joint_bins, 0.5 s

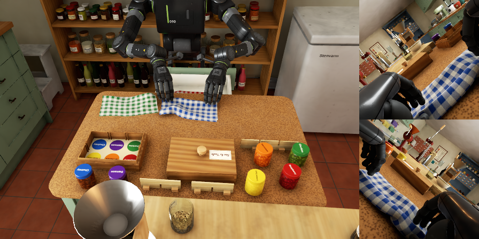R joints 75 12 -59 73 21 -51 41, 726 20 886, 45 16 -88, 83 29 47, 18, tips 16 33 123, 21 64 125, 4 67 125, -13 65 122, -28 66 110. L joints 71 36 -54 81 36 -44 30, 734 188 885, 46 -12 -88, -86 21 -47, 16, tips 16 -34 122, 21 -64 124, 4 -68 124, -13 -65 122, -28 -67 109. Torso joints 190. Base. Camera 1664 186 1590, -75 -10 -66, -11 99 -3

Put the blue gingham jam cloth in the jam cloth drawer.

128 128 128 128 128 128 128 54 128 129 128 128 127 128 128 127 128 128 126 128 128 126 128 128 128 128 128 128 128 128 25 128 126 128 128 129 129 128 131 128 128 129 128 128 130 128 128 128 128 128
